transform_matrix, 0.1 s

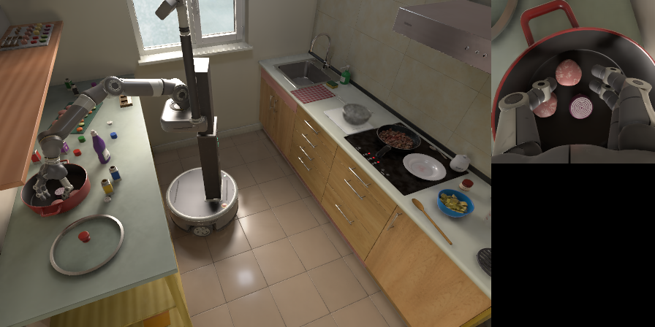R 591 652 57, 16 37 -92, 98 -16 10, 61, tips 0 -43 176, 30 41 178, 0 41 178, -30 122 160. Base. Camera -294 1589 1122, -3 -73 -68, -100 4 0
matrix: 0.110 0.982 0.157 0.591 0.916 -0.161 0.367 0.652 0.385 0.104 -0.917 0.057; gripper: 0.061; thumb: 0.000 -0.043 0.176; index: 0.030 0.041 0.178; middle: 0.000 0.041 0.178; ring: -0.030 0.122 0.160
base: 0.000 0.000 0.000

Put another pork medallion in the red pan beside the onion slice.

matrix: 0.143 0.962 0.233 0.602 0.899 -0.224 0.376 0.610 0.414 0.156 -0.897 0.079; thumb: 0.000 -0.044 0.176; ring: -0.030 0.125 0.156
